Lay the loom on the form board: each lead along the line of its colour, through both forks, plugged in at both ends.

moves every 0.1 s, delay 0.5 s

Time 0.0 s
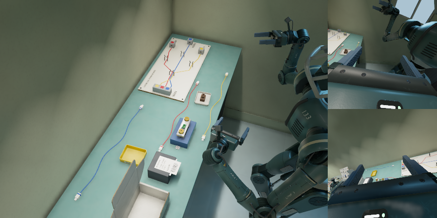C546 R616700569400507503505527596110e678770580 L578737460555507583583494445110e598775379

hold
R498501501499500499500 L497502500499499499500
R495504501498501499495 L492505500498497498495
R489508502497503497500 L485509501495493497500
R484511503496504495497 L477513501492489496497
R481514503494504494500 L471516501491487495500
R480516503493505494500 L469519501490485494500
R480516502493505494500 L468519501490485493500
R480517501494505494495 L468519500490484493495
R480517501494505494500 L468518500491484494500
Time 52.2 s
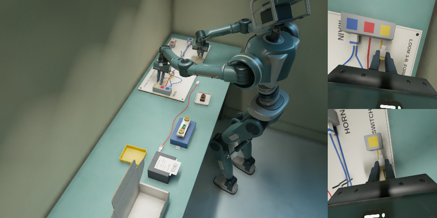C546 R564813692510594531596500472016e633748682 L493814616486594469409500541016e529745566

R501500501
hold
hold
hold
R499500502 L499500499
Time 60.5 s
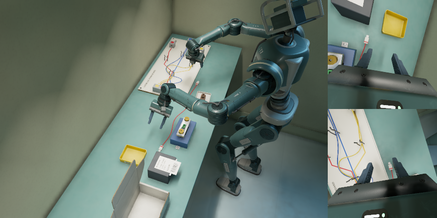C546 R554790628523591536589496455056e606730647 L492790497470590467407480531056e561728464

hold
hold
hold
R500506500500500500487 L499507501499500499489
R501514499501500500478 L497515501498500497481
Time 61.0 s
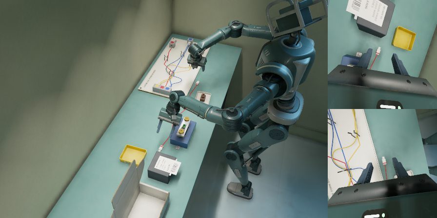C546 R555790621521591537591496460056e606730642 L500790487472590466406481526056e572728457

R502526499502500501500 L495527502496500494500
R502534499503500501486 L494536502495500492488
R503539499503499501500 L495541503495501491500
R502537499502499501500 L496539502496501492500
R502529499501500501500 L498530501497500495500
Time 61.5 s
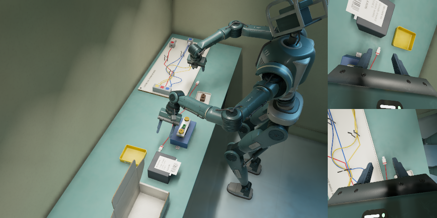C546 R555791621520591537592496460052e606730642 L500791486472590465405481526054e571728458

R501518500501500501500 L499519500498500497500
R500509499 L500509500
L500504500499500499500
R500501500
hold
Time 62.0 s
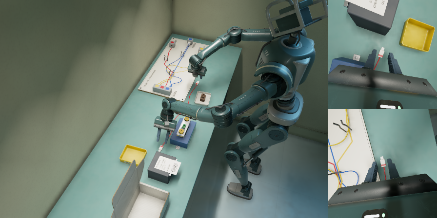C546 R556808620519589541592499460029e606739639 L497809487485590459404496528033e563734469

hold
hold
R499503500 L499503501
R499507500 L499507501
R499511500500499500500 L499510501501500501500
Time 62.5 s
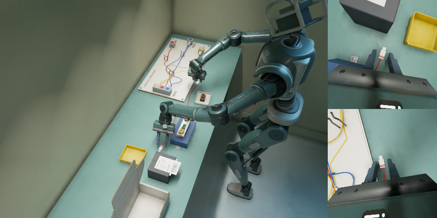C546 R556813620518589542592500460029e607742638 L497814487488589456404500528033e561737472

R499512501 L499511500
R500511501 L499511500
R500509500 L500510501
R500507500 L500507500
R500505500 L500505500
hold
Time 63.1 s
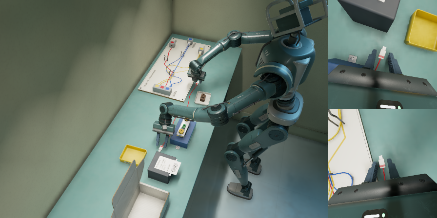C546 R556816620518589542592500461029e607744637 L497817488487589457404500528033e561738473

R500501500
R500500500500500500471 L500500500500500500467
hold
hold
hold
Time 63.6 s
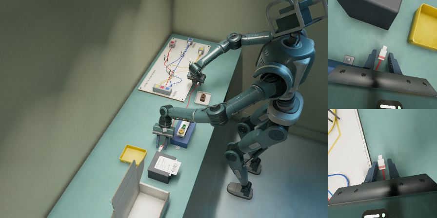C546 R556820620518589542592500461029e607746635 L497821488487589457404499527033e560740474

hold
hold
hold
hold
R500495500 L500495500
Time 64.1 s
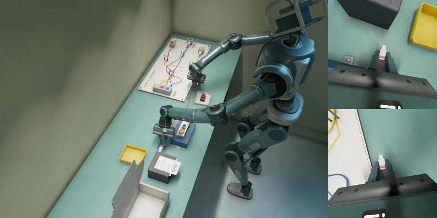C546 R556820620518589542592500461016e607746635 L497822488487589457404499527017e560740474

R500489500 L500489501
R499479503500500501500 L501479502
R499471507500499501500 L503470504
R499463512500499502500 L506461508501500501500e504482488
R500458516500498502500 L508456512502501501500
R500458520500498503500 L511457514502501501500
R499460524500497503500 L513460516502501501500
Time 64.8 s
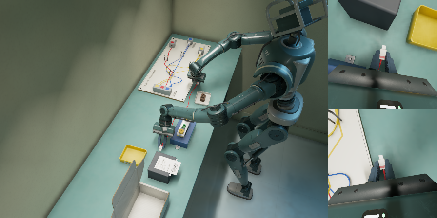C546 R556817620517589542592500461016e607745636 L497819488487589457404499528016e560739474

R498468531500496504500 L517468521503501501500
R498477538500495506500 L520476528504501502500
R498485544500495507500 L523484532504502502500
R498489548500494508500 L525489535505502502500
R498492549500494508500 L527493537505502503500
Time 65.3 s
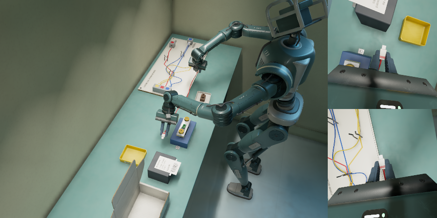C546 R556797629512590542593505464016e609734647 L501797494485590460404497529016e563731468

R498494549500493508500 L528495538505502503500e496496505
R497496550501493508500 L528497539505503502500
R498498550501494509500 L528499540506503502500
R498500548500494508500 L528501539506502503500
R498500544500494507500 L525500535505502503500
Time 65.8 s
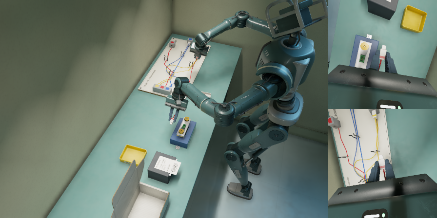C546 R554787650497591542595516473016e619725664 L513787510479592467406490531016e565728465

R499500534501495506500 L519500527
R499500523501497504500 L513501517502501501500
R499500512 L506501507
L501500501
R501500501
